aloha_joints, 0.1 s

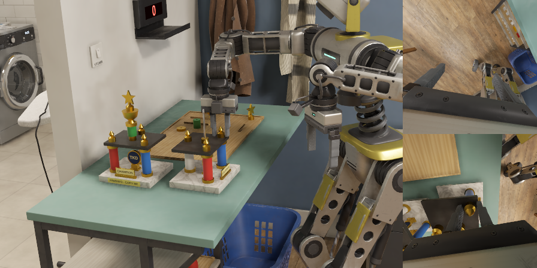R joints 88 37 -94 103 -93 86 -173, 430 -127 146, -1 0 -100, -86 51 0, 32. L joints 120 88 -109 128 97 -98 40, 308 351 229, 0 0 -100, 0 -100 0, 110. Torso joints 414. Base. Camera 937 1616 793, -23 -91 -34, -96 26 -5
[2.094, 1.542, -1.908, 2.236, 1.699, -1.707, 0.701, 1.00, 1.533, 0.638, -1.633, 1.805, -1.615, 1.499, -3.012, 0.29, 0.414, 0.000, 0.000, 0.000]

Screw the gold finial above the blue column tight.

[2.094, 1.542, -1.908, 2.236, 1.699, -1.707, 0.701, 1.00, 1.533, 0.638, -1.633, 1.806, -1.615, 1.499, -3.012, 0.00, 0.414, 0.000, 0.000, 0.000]
